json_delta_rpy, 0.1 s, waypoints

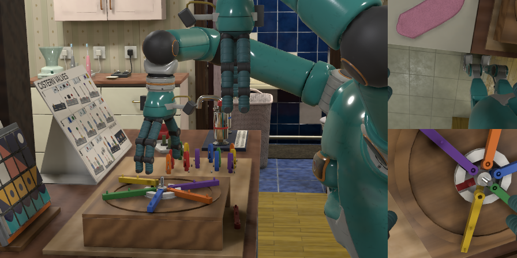R 499 -38 137, 2 2 -100, 40 92 3, 119, tips 0 -69 145, 12 67 147, -12 67 147. L 344 296 324, 0 0 -100, 0 -100 0, 126, tips 0 75 145, 12 -74 147, -12 -74 147. Base. Camera 353 1223 466, 6 -98 -20, -100 -6 -2

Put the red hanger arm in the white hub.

{"right": {"position": {"x": -37.4, "y": 5.5, "z": 0.1}, "rotation": {"roll": -0.3, "pitch": -0.1, "yaw": 2.3}, "thumb": {"thumb_x": 0.0, "thumb_y": 0.4, "thumb_z": -0.1}, "index": {"index_x": 0.0, "index_y": 0.4, "index_z": -0.1}}, "left": {"position": {"x": 0.7, "y": 0.1, "z": -0.4}, "rotation": {"roll": 0.0, "pitch": 0.1, "yaw": 0.0}}, "base": {"forward": 0.0, "left": -0.1, "turn_left": 0.0}}
